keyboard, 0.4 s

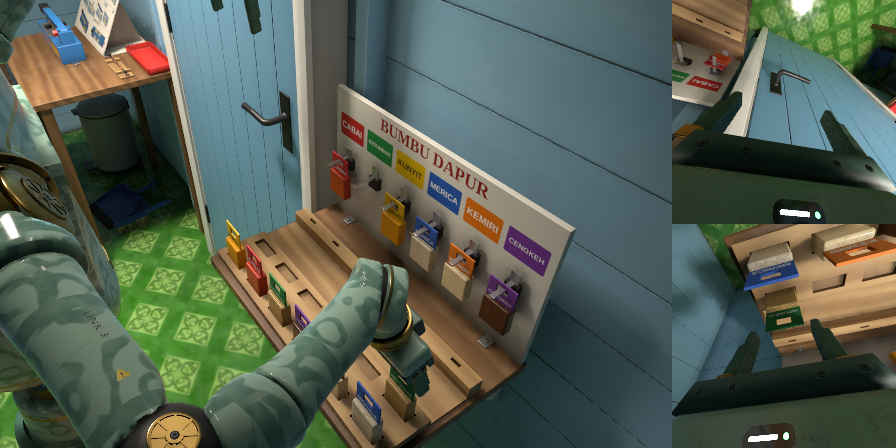R 100 656 452, 26 95 18, -56 0 83, 71. L -190 335 1014, 7 97 22, -69 -11 71, 110. Base. Camera 780, 0 64 77, 100 0 0

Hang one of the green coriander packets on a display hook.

R> a1 f43
